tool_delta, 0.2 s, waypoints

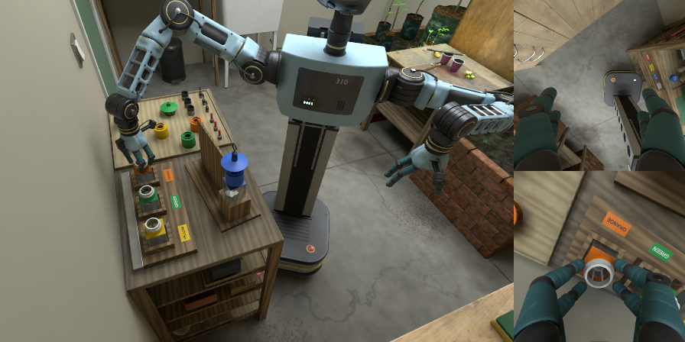R -355 764 726, 1 100 0, 78 -1 -62, 38, tips 18 -27 131, 19 27 131, -19 27 131, -19 -27 131. L 479 639 564, 0 100 0, -98 0 19, 112, tips 19 66 131, 19 -66 131, -19 -66 131, -19 66 131. Base. Camera 1708, 4 74 68, 100 -5 0

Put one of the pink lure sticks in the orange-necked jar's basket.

R503500479500500500492t500505500i500496500m500495500r500504500 L500500500 B500500500
